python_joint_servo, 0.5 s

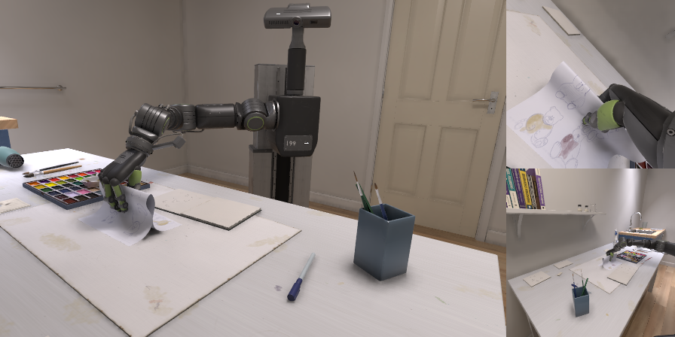R joints 148 93 37 86 -116 -67 43, 474 -528 45, -1 2 -100, 71 -71 -2, 0, tips 16 42 113, 25 57 111, 6 58 113, -11 54 112, -28 55 98. Torso joints 608. Camera 1197 -370 317, -95 18 -25, 18 98 2
arm.servo_j([2.582, 1.619, 0.642, 1.496, -2.030, -1.170, 0.752])
arm.gripper.move(0.000)
arm.move_thumb(0.016, 0.042, 0.113)
arm.move_index(0.025, 0.057, 0.111)
arm.move_middle(0.006, 0.058, 0.113)
arm.move_ring(-0.011, 0.054, 0.112)
arm.move_little(-0.028, 0.055, 0.098)
torso.move(0.608)

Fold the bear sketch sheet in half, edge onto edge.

arm.servo_j([2.602, 1.592, 0.665, 1.475, -2.004, -1.209, 0.727])
arm.move_thumb(0.016, 0.045, 0.112)
arm.move_index(0.024, 0.056, 0.111)
arm.move_middle(0.006, 0.057, 0.113)
arm.move_ring(-0.011, 0.053, 0.111)
arm.move_little(-0.028, 0.054, 0.098)
